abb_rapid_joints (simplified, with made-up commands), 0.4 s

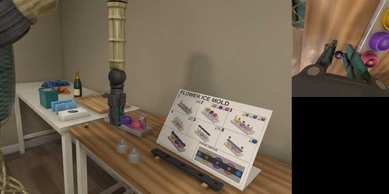R joints 127 1 -1 125 -3 -1 -76, 560 -230 88, 1 0 -100, 98 -21 1, 29. Torso joints 824. Base. Camera -173 -769 451, 86 44 -25, 47 -88 6
MoveAbsJ [127.4,0.9,-0.5,125.5,-2.8,-1.3,-76.0], v10, fine, tool0;
g_MoveTo 28.9;
Set_torso [823.6];
Set_base [0.0,0.0,0.0];

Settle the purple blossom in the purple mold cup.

MoveAbsJ [128.5,-0.9,1.5,115.5,-2.4,-12.5,-73.7], v300, fine, tool0;
g_MoveTo 28.0;
Set_base [0.2,0.0,0.0];
